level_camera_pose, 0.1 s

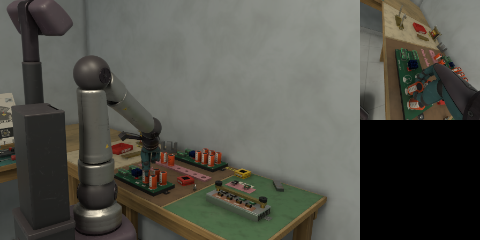R -122 501 1278, 0 100 0, -10 0 100, 22, tips 15 26 125, 25 63 126, 6 63 125, -10 43 56, -22 42 51. Base. Camera 574, 1 22 98, 100 -2 0
R469625570500600500490500600022t500500500i500500500m500500500r500500500l500500500 B500500500

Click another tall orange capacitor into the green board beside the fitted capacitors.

R469627570500600500491500600007t504524492i497486495m500491497l501500501
